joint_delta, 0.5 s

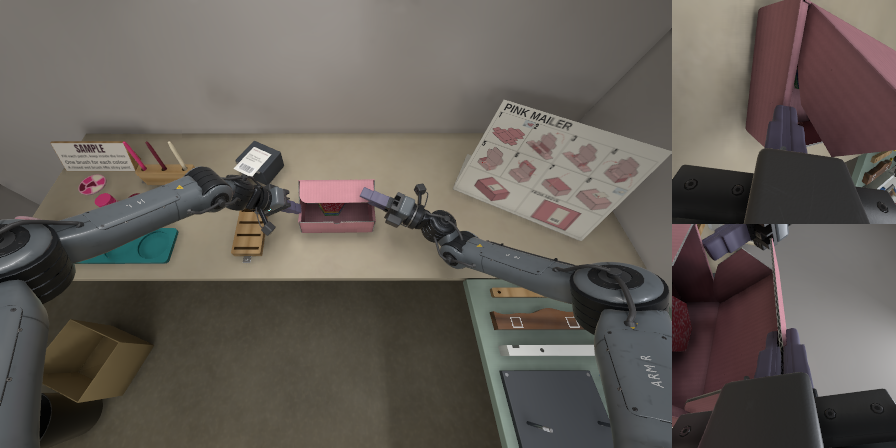R joints 68 36 -119 70 50 28 -14, 620 -78 182, 41 91 11, -25 0 97, 7. L joints 84 35 -113 75 -26 16 143, 635 122 86, 26 -57 -78, -1 -81 59, 0. Torso joints 617. Base. Head 0 62. Camera 225 0 752, 47 0 -88, 0 -100 0

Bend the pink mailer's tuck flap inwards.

R592585473636362463623526 L490492494495502485499500 B500500500
